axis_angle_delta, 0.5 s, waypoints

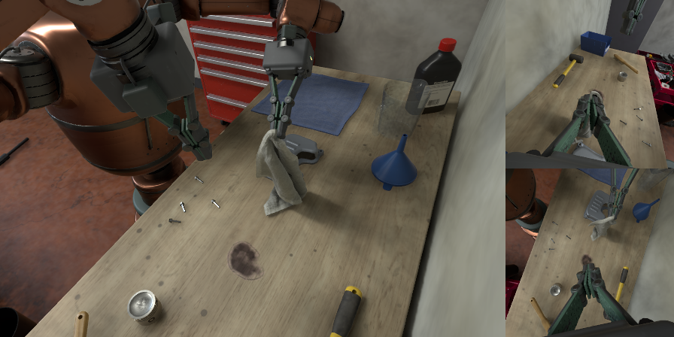R 527 -276 1233, 6 24 -97, 86 48 18, 0. L 571 -88 1136, 15 -79 -59, -99 -9 -13, 2. Camera 777 -535 1533, -37 59 -72, 89 44 -10

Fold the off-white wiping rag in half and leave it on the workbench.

right position: -0.5 -0.4 -0.2; rotation: -0.22 -0.36 0.90 5.7; gripper: 0.1
left position: -0.2 0.1 1.2; rotation: 0.92 -0.25 -0.31 3.7; gripper: 0.0
